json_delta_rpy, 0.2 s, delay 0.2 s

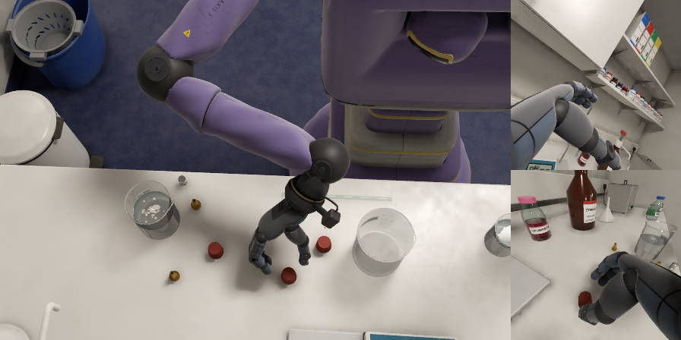R 515 -262 50, 53 19 -83, 17 -98 -11, 46, tips 17 9 106, 26 71 106, 7 71 106. L 409 40 424, 16 -98 -7, -91 -12 -39, 83, tips 17 11 104, 26 -92 107, 7 -92 107. Camera 759 -228 1055, -37 -9 -92, -7 100 -7

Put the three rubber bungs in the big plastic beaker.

{"right": {"position": {"x": 3.0, "y": 0.6, "z": -7.6}, "grip": 0.37, "thumb": {"thumb_x": 0.1, "thumb_y": 3.3, "thumb_z": 0.0}, "index": {"index_x": 0.0, "index_y": -3.6, "index_z": 0.0}, "middle": {"middle_x": 0.0, "middle_y": -3.6, "middle_z": 0.0}}}
